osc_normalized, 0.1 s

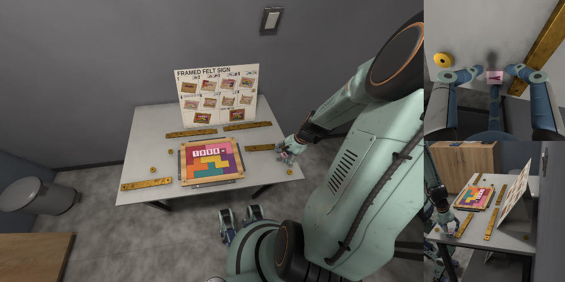R 309 -208 15, 1 0 -100, 97 -23 1, 48, tips 0 -32 146, 28 16 147, -28 16 146. Base. Camera 44 200 656, 52 -7 -85, -14 -99 0

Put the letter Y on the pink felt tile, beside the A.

[0.000, 0.000, 0.000, 0.000, 0.000, 0.000, 0.55, 0.000, 0.069, 0.000, -0.068, -0.038, -0.007, 0.063, -0.037, 0.000, 0.000, 0.000, 0.000]
